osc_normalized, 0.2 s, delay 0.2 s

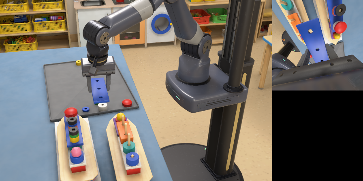R 560 199 252, -2 -17 -98, 99 -15 1, 53. Base. Camera 794 1232 865, -29 -81 -51, -94 34 0

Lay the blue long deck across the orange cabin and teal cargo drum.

[-0.033, 0.192, -0.099, 0.000, 0.000, 0.000, 0.23, 0.000, 0.000, 0.000]
